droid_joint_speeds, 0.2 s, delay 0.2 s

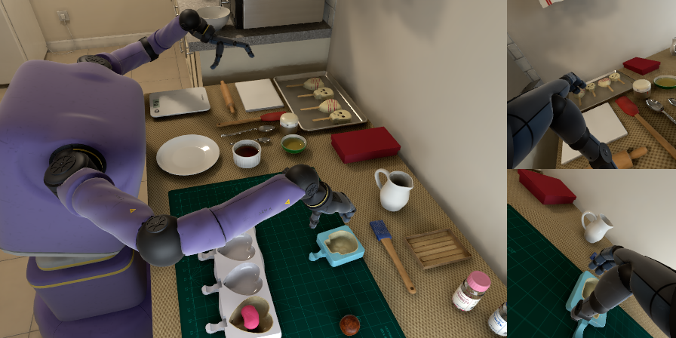R joints 124 57 -100 76 87 -57 17, 723 -412 76, 0 1 -100, 100 8 0, 69, tips 17 -2 106, 26 83 107, 7 83 107. L joints 88 59 -38 117 67 -79 56, 620 260 169, 19 -37 -91, -98 -4 -18, 83, tips 17 31 91, 26 -113 92, 7 -113 92. Torso joints 104. Camera 409 -924 768, 17 72 -68, 97 -24 0

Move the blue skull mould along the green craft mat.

[-0.11, -0.05, 0.08, -0.36, 0.18, 0.03, -0.41, 0.08, 0.000, -0.015, 0.000, 0.000, 0.024, 0.000, 0.000, 0.024, 0.000, 0.00, 0.00, 0.00, 0.00, 0.00, 0.00, 0.00, 0.00, 0.000, 0.000, 0.000, 0.000, 0.000, 0.000, 0.000, 0.000, 0.000, 0.000]
